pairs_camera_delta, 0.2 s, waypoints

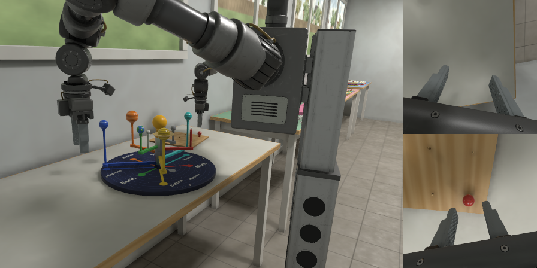R -9 -54 1689, -3 97 26, 7 -26 96, 40. L -305 25 784, -3 97 26, 54 23 -81, 65. Base. Camera 469, 3 -96 -26

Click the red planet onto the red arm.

R: position x=+0 y=+4 z=+0 | L: position x=+0 y=+0 z=+0 | base forward=+0 left=+0 turn_left=+0.0
